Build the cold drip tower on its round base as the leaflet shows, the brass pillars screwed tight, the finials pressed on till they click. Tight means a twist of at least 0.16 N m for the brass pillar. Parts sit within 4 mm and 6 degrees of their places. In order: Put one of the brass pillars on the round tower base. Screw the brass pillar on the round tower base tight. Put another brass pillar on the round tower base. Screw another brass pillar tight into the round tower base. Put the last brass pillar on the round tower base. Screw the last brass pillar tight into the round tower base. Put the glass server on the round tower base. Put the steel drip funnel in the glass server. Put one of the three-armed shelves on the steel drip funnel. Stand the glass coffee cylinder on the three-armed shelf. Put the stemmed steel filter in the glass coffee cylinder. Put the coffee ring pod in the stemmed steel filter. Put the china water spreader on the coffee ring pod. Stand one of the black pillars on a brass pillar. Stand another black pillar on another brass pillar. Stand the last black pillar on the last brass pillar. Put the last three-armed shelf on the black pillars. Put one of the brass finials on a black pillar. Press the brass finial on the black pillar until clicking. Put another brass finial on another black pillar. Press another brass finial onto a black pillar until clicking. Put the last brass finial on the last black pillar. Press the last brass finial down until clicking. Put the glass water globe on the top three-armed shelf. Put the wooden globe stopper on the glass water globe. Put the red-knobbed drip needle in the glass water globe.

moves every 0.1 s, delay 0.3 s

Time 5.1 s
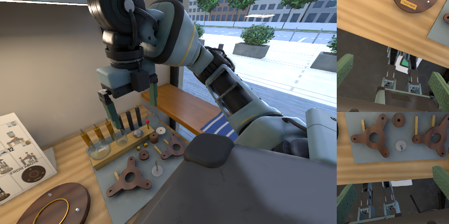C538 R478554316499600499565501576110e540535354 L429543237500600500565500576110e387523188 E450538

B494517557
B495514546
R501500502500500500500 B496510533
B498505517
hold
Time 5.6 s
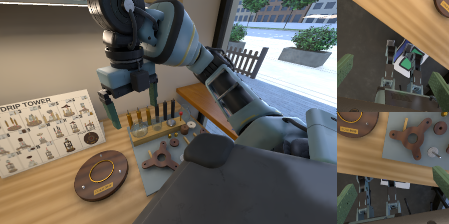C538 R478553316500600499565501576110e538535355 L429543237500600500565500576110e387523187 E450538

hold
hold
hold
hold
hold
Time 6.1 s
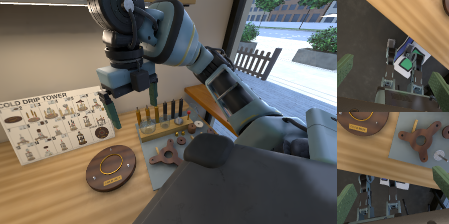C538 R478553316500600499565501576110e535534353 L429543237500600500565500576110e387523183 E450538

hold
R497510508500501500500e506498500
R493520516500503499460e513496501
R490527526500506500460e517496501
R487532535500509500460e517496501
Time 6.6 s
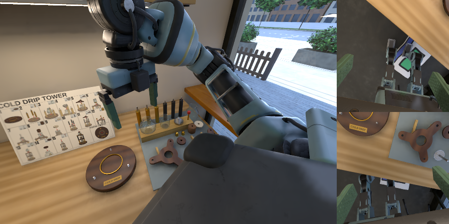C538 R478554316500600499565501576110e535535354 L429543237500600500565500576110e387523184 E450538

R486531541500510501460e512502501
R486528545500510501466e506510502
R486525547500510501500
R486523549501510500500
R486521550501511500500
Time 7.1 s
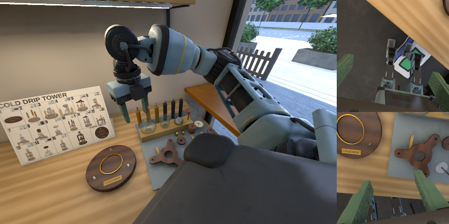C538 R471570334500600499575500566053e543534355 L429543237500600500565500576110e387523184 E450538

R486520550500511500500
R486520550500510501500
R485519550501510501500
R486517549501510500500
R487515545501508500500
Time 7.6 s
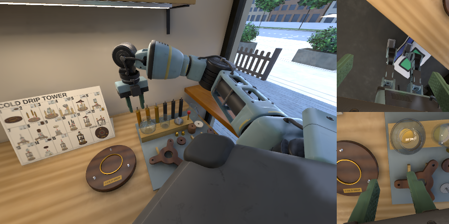C538 R464582361500600499587500550040e541540355 L429543237500600500565500576110e387523184 E450538

R490512535501505501500
R493508524
R496504512500501500500
R498501503
hold
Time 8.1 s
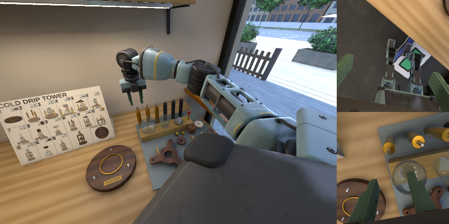C538 R458590384500600500593500538040e530543354 L429543237500600500565500576110e388523184 E450538

hold
R497510506501500500500
R495521511
R494530510501500500500
R496532508
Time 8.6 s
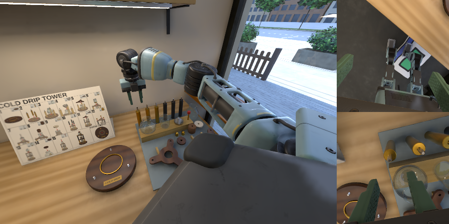C538 R457591387500600500593500537040e527544353 L429543237500600500565500576110e387523184 E450538

R498534504
R499533502
R500528501
R500521500
R500512500
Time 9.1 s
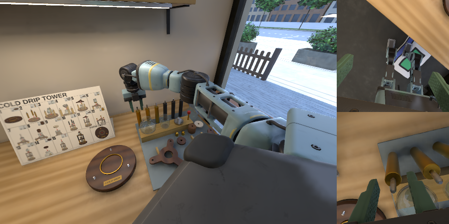C538 R455608391500600501593499537040e522551352 L429543237500600500565500576110e387523184 E450538

R499505500
hold
hold
R500500500500500500474
hold
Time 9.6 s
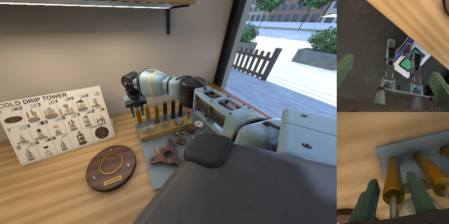C538 R455616391500600501593499537040e522555352 L429543237500600500565500576110e387523184 E450538

hold
hold
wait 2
R501493500
R501485500
R500478500
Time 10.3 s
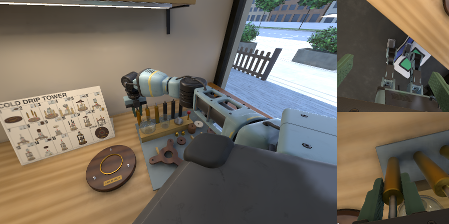C538 R455616391500600501593499537024e522555352 L429543237500600500565500576110e387523184 E450538

R499474499500499500500e502485500
R497470495500496500500e500483501
R493469490500492500500e500485499
R488473482500488500500e497488498
R482478475500485500500e492489497
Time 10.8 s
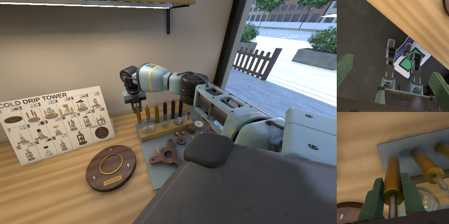C538 R455608391500600501593499538024e522551352 L429543237500600500565500576110e387523184 E450538

R478488469499484500500
R476495465499484500500
R475501465500484500500
R476507465500484500500
R476512466500484500500
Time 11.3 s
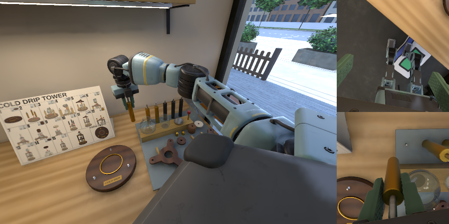C538 R447595380500600501581500558024e520545351 L429542237500600500565500576110e387523184 E450538

R477515467500484500500
R478517468500484500500
R480516471500486500500
R484511478500491500500
R489508486500496500500
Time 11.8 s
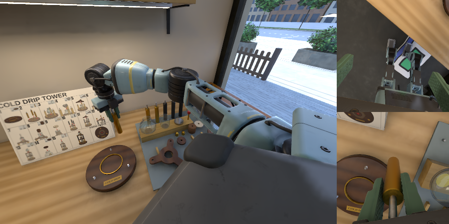C538 R434600361500600501560499580024e511547347 L429542237500600500565500576110e387523184 E450538

R495504493
hold
hold
hold
hold
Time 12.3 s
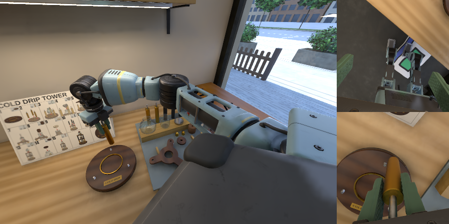C538 R427606350500600501547499588024e504550343 L429542237500600500565500576110e388523184 E450538

R500500498
R500501496
R499502495
R499502495
R500501495
R500501496
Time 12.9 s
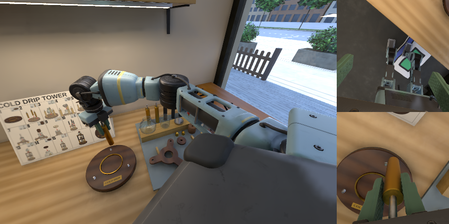C538 R426606349500600501547499588024e504550343 L429542237500600500565500576110e387523184 E450538

R500501496
R499502495
R499502495
R500502495499500500500
R500501496
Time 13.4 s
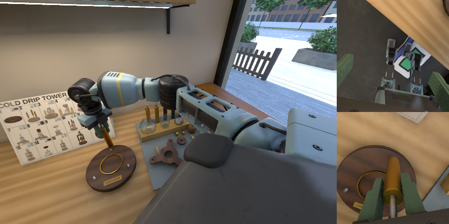C538 R426607347500600501547499588024e504550343 L429542237500600500565500576110e387523184 E450538

R500502497
R500503498
R500503500
R500503500
R500504500
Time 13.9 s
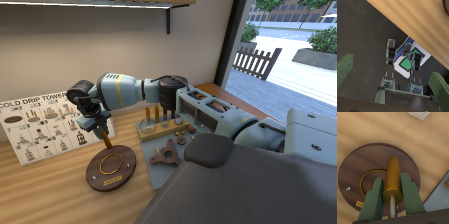C538 R426608344500600500547500588024e504551343 L429542237500600500565500576110e387523184 E450538

R500504500
R500503500
hold
hold
hold
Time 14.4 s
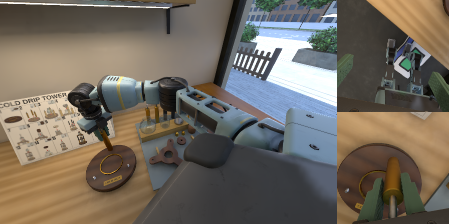C538 R426610344500600500547500588024e504552343 L429542237500600500565500576110e387523184 E450538

hold
R500499500501508500505
R501499499501518500500
R501499499501533500500
R501499499501546500500
R501499499500553500500
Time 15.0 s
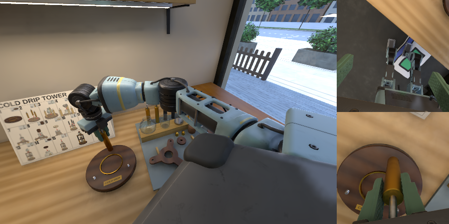C538 R426611344500600500552500586024e504553343 L429542237500600500565500576110e387523184 E450538

R501499499500554500500
R500499499500554500500
R500499499500554500500
R500499498500554500500e500497500
R500499499500554500500
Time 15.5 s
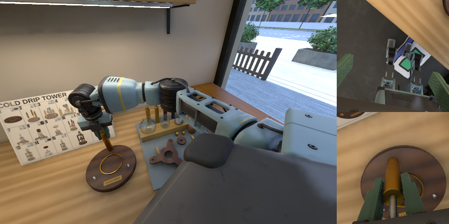C538 R426611344500600501598500519024e504553343 L429542237500600500565500576110e388523184 E450538

R499499499500554500500
R499499499500554500500
R499499499501554500500
R499499499501553500500
R499499499501553500500
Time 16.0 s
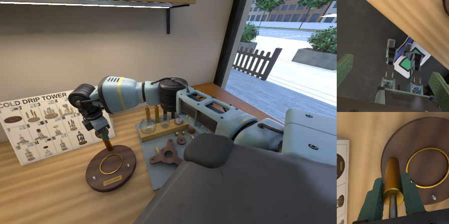C538 R426611344500600500567500426024e504553343 L429542237500600500565500576110e387523184 E450538

R499499500501554500500
R499499500501554500500
R499499500501554500500
R499499501501554500500
R499499501501554500500
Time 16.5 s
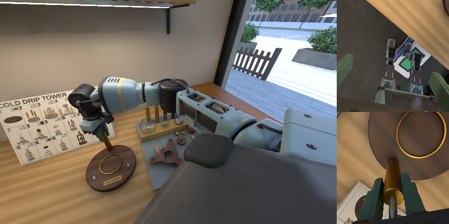C538 R426611344500600500471500404024e504554343 L429542237500600500565500576110e387523184 E450538

R499499501501553500500
R499499501501554500500
R499499501501554500500
R500499501501554500500
R500499501501554500500e500497500
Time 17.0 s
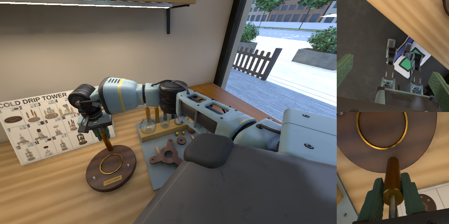C538 R426611344500600500403500475024e504555343 L429542237500600500565500576110e387523184 E450538

R500499501501554500500
R500499501501554500500
R501499501501550500500
R501499501501531500500
hold
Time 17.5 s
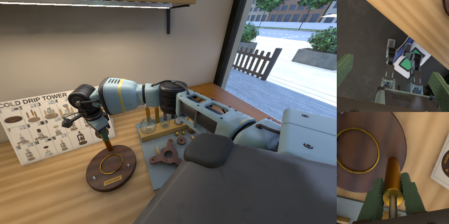C538 R426611344500600500429500570024e504555343 L429542237500600500565500576110e388523184 E450538

hold
hold
R501499500500492500510
R501499500500482500507
R501499500500466500500
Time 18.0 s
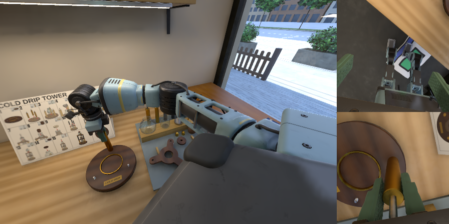C538 R426611344500600500470499595024e504556343 L429543237500600500565500576110e388523184 E450538

R500501500500452500500
R499501500500446500500
R499500500500445500500
R500500500500445500500
R501500499500445500500
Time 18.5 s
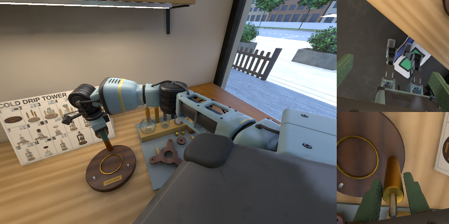C538 R426611344500600500429500570031e504555343 L429542237500600500565500576110e387523184 E450538

R500500499500446500500
R500500500500446500500
R500500500500445500500
R500499501500445500500
R500499501500445500500
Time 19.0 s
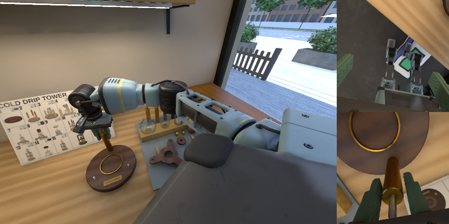C538 R426611344500600500404500473031e503555343 L429542237500600500565500576110e387523184 E450538

R500500500500445500500
R500500500500446500500
R500500500500446500500
R500500500500445500500
R500500500499445500500
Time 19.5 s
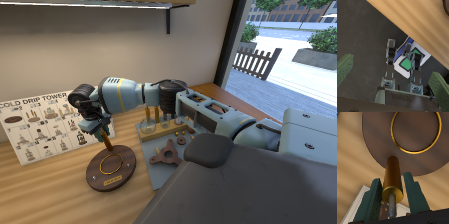C538 R426611344500600500475500403031e503554343 L429542237500600500565500576110e387523184 E450538

R500500500499445500500
R500500500500445500500e500495500
R500500500500445500500
R500500500500446500500
R500501500500445500500
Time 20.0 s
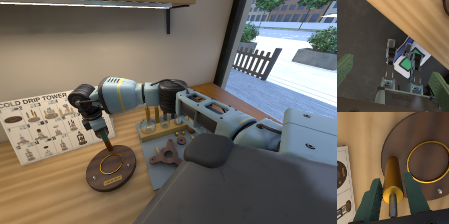C538 R426611344500600500571500430031e503554343 L429542237500600500565500576110e387523184 E450538

R500500500499445500500
R500499500499445500500
R500500500500446500500
R500500500500445500500
R500500500500448500500
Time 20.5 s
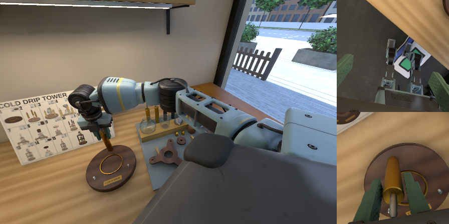C538 R426611344500600500596500527031e503553343 L429543237500600500565500576110e387523184 E450538

R500500500500461500500
R500500500500477500486
R500500500500496500500
R500500500500514500500
R500500499500532500500
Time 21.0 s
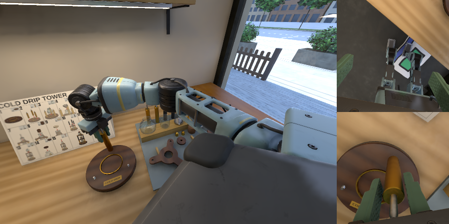C538 R426611344500600500535500594031e503553343 L429543237500600500565500576110e387523184 E450538

R500500500500546500500
R499500500500551500500
R500500499500552500500
R500500499500552500500
R499500500500552500500
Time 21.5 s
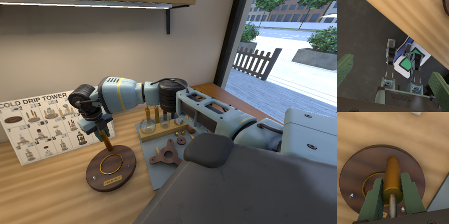C538 R426611344500600500566500575024e503553343 L429543237500600500565500576110e387523184 E450538

R500500499500552500500e499497500
R500500499500552500500
R499500500500552499500
R499500500500553500500
R500500499500552500500
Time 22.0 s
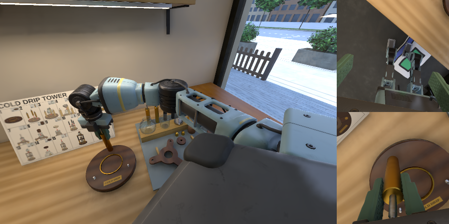C538 R426612344500600500599500486024e503553343 L429543237500600500565500576110e387523184 E450538

R499500500500552499500
R499500500500552499500
R499500500500552500500
R499500500500552500500
R499500500500552500500
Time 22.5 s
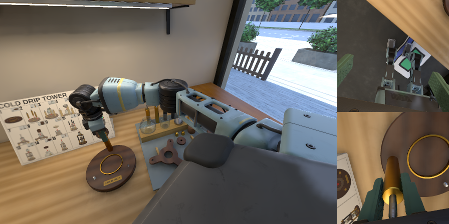C538 R426612344500600500542500409024e503554343 L429543237500600500565500576110e387523184 E450538

R499500500500552500500
R499500500500553500500
R499500500500553500500
R499500500500552499500
R499500500500552499500
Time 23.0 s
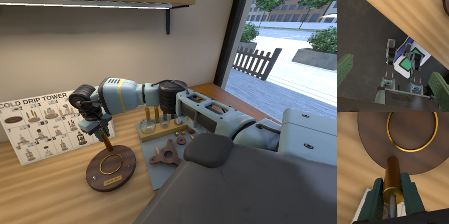C538 R426612344500600500446500416024e503555343 L429543237500600500565500576110e387523184 E450538

R499500500500552500500
R500500500500552500500e500498501
R500500500500552500500
R499500500500552500500
R499500500500552500500
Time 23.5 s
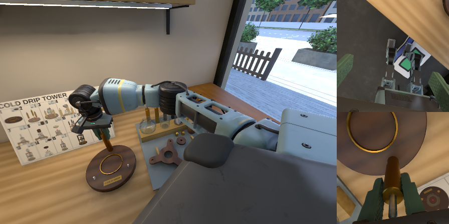C538 R426612344500600500400500499024e503556343 L429543237500600500565500576110e387523184 E450538

R500500500500552500500
R500500500500549500500
R500500500500531499500
hold
hold
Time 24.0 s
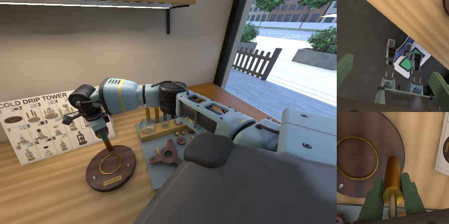C538 R426612344500600500445500583024e504556343 L429543237500600500565500576110e387523184 E450538

hold
R500500500500492500510
R500500500500482500508
R500500500500467500500
R500500500500453500500
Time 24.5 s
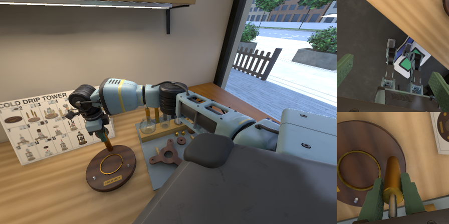C538 R426612344500600500469500595024e504556343 L429543237500600500565500576110e387523184 E450538

R500500500500446500500
R500500500500445500500
R500500500500445500500
R500500500500445500500
R500500500500445500500
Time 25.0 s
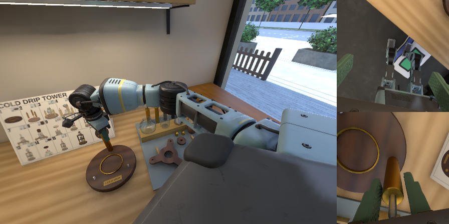C538 R426612344499600500416500554032e504556343 L429543237500600500565500576110e387523184 E450538

R500500500500445500500
R500500500500445500500
R500500500500446500500
R500500500500446500500
R500500500500445501500
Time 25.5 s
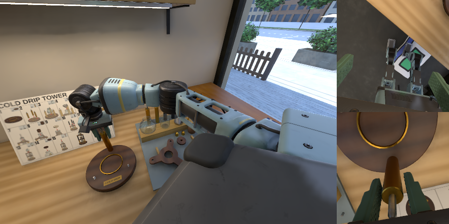C538 R426612344500600500411500454032e503555343 L429543237500600500565500576110e387523184 E450538

R500500500500445501500
R500500500500445500500
R500499500500445500500e499495500
R500500500500445500500
R500500500500446500500
